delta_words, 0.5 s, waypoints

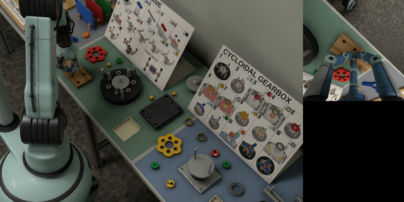R -331 1202 1045, 0 100 0, -76 0 65, 9, tips 0 -12 146, 11 6 146, -11 6 146. Base. Camera 1265, 0 81 59, 100 0 0

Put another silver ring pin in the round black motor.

R right 126 up 63 near 52 cw 20 close 9t500510495i487492492m513492492 B500500500
